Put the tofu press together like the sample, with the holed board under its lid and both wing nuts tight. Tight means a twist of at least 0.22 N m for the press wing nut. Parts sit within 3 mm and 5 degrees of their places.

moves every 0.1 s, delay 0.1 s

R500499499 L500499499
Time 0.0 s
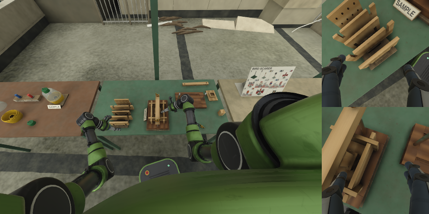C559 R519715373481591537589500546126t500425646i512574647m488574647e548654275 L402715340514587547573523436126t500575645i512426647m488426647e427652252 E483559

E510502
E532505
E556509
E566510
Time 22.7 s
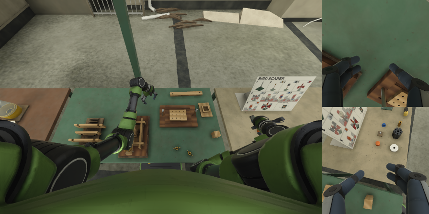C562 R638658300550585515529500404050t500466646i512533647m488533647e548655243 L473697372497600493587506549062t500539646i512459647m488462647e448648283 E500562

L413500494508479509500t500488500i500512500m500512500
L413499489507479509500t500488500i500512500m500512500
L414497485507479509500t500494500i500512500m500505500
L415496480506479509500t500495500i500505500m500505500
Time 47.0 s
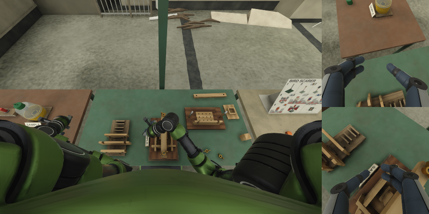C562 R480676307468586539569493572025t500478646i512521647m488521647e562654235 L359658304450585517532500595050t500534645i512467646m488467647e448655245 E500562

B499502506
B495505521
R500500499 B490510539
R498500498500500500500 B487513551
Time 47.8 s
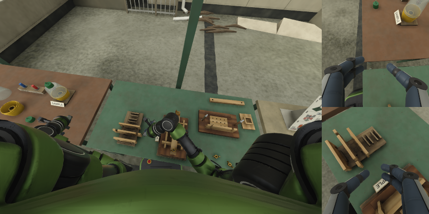C561 R480676308468586539569493572025t500478646i512521647m488521647e565654236 L360658304450585517532500595050t500534645i512467646m488467647e451655247 E500562

hold
R504500501
hold
hold
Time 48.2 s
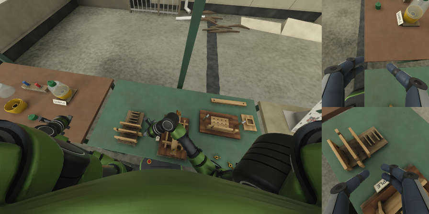C562 R479676307467586539569494572025t500478646i512521647m488521647e561654235 L359657304449585517532500595050t500534645i512467646m488467647e447655245 E500562

hold
hold
hold
hold
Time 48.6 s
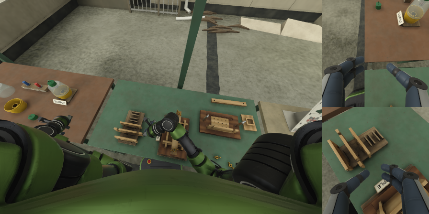C562 R480676307468586539569494572025t500478646i512521647m488521647e563654236 L360658304450585517532500595050t500534645i512467646m488467647e449655245 E500562

R491503500500496500500
R478507500500491500500
R461512501500485500500
R450516502500481499500
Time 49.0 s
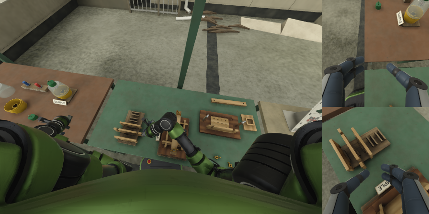C562 R476677307466586537565494575025t500478646i512521647m488521647e561654237 L359658304450585517532500595050t500534645i512467646m488467647e448655245 E500562

R443518502500478499500
R440519502500476499500
R439519501500476500500
R441518501501477500500
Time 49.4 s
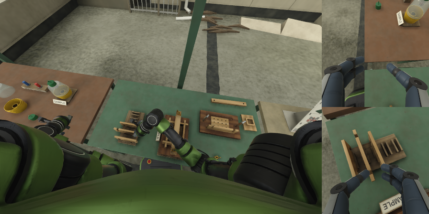C562 R458683308459587528546493588025t500478646i512521647m488521647e551655248 L360658304450585517532500595050t500534645i512467646m488467647e448655245 E500562

R450515501501480500500
R461512500500485500500
R476507500500490500500
hold
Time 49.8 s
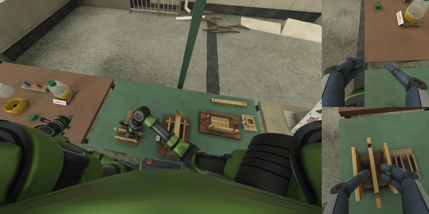C562 R443688309455587520527492596025t500478646i512521647m488521647e539653259 L360658304450585517532500595050t500534645i512467646m488467647e449655245 E500562

hold
hold
hold
hold
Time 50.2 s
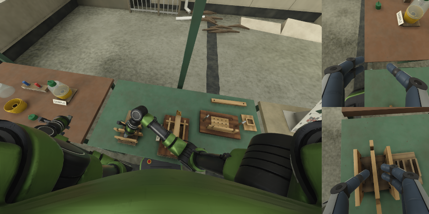C562 R440689309454587518524492597025t500478646i512521647m488521647e536652261 L360658304450585517532500595050t500534645i512467646m488467647e449655245 E500562

hold
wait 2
R502499499
hold
hold
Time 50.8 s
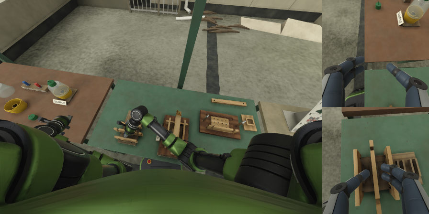C562 R440689309454587518524492597025t500478646i512521647m488521647e536652261 L360658304450585517532500595050t500534645i512467646m488467647e449655245 E500562

hold
R501507498500501501500
R500515498
R500523497
R500525498
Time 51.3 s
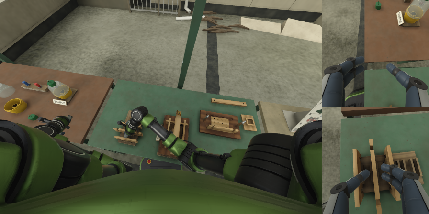C562 R441691309454587518525493597025t500478646i512521647m488521647e536652260 L360658304450585517532500595050t500534645i512467646m488467647e449655245 E500562

R501525499
R501522499
R501515499
hold
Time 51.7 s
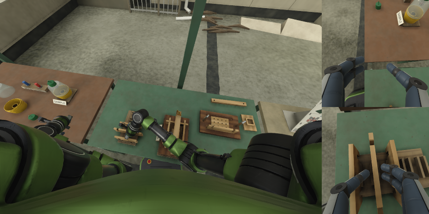C562 R440699309454587519525493597025t500478646i512521647m488521647e537652260 L360658304450585517532500595050t500534645i512467646m488467647e448655245 E500562

hold
hold
hold
Rt500504500i500496500m500496500
Rt500505500i500495500m500495500
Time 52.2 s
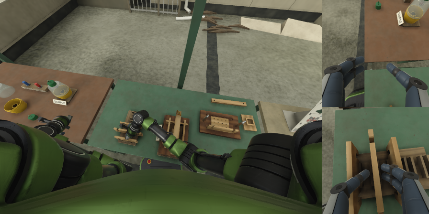C562 R440701309454587519525493597025t500478646i512521647m488521647e537652260 L360658304450585517532500595050t500534645i512467646m488467647e448655245 E500562

Rt500505500i500495500m500495500
Rt500505500i500495500m500495500
Rt500505500i500495500m500495500
Rt500505500i500495500m500495500
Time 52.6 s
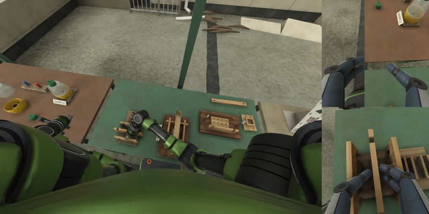C562 R440701309454587519525493597014t500484646i512515647m488515647e537652260 L360658304450585517532500595050t500534645i512467646m488467647e449655245 E500562

Rt500505500i500495500m500495500
Rt500501500i500499500m500499500
Rt500509496i500493497m500493497
Rt500517491i500486494m500486494
Rt500523487i500482491m500482491
hold
